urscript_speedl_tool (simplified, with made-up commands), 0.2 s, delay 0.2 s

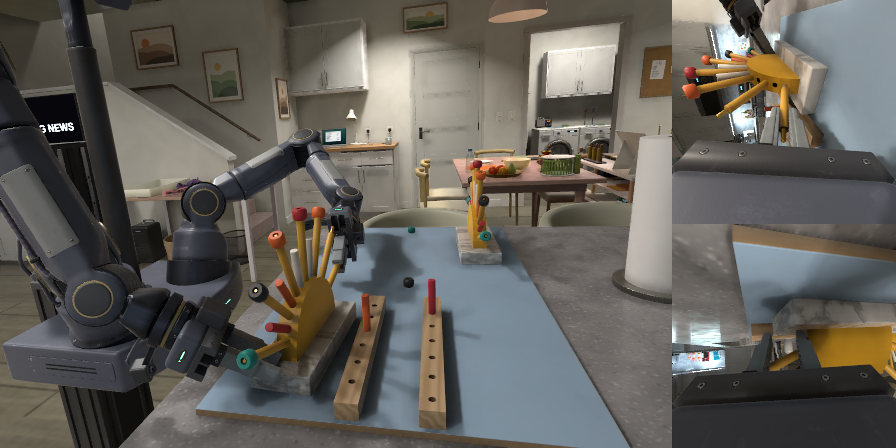R -108 307 483, 84 53 7, -8 -1 100, 31. L -13 268 747, -11 31 -95, 9 95 30, 11. Base. Camera 361, -2 25 97, 100 7 0

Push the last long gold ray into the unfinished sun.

right: speedl(in_tool([0.000, 0.000, 0.000, 0.00, 0.00, 0.00]), a=5)
right: rq_move(184)
left: speedl(in_tool([0.000, 0.000, 0.000, 0.00, 0.00, 0.00]), a=5)
left: rq_move(255)
set_base([0.000, 0.001, 0.01])
